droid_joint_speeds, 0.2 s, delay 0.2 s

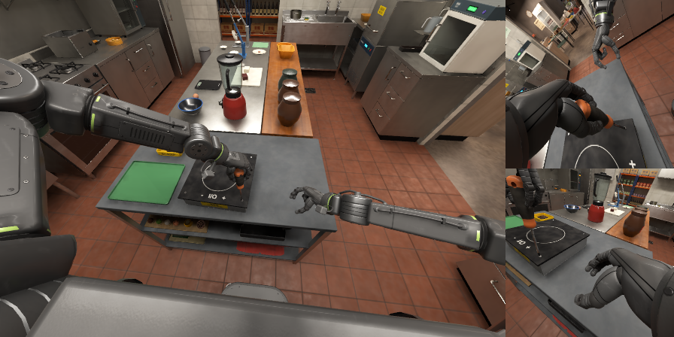R joints 64 63 -103 123 23 -26 93, 417 -119 172, -10 52 -85, 98 21 1, 44, tips 13 11 105, 20 68 105, 6 68 105, -8 34 55, -18 33 50. L joints 113 39 -136 115 95 -19 -1, 453 83 255, 0 1 -100, -37 93 1, 25, tips 14 -19 104, 20 -56 105, 5 -57 105, -9 -36 47, -18 -35 43. Torso joints 918. Base. Head 6 52. Camera 127 5 722, 62 6 -78, 10 -99 0

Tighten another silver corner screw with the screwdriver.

[0.00, 0.00, 0.00, -0.01, 0.00, 0.01, 0.00, 0.45, 0.000, 0.000, 0.000, 0.000, 0.000, 0.000, 0.000, 0.000, 0.000, 0.000, 0.000, 0.000, 0.000, 0.000, 0.000, -0.56, -0.17, 0.74, -0.66, 0.71, -1.26, -1.95, 0.87, 0.000, 0.000, 0.000, 0.000, 0.000, 0.000, 0.000, 0.000, 0.000, 0.000, 0.000, 0.000, 0.000, 0.000, 0.000, 0.000, 0.000, 0.000, 0.00, 0.00, 0.00]
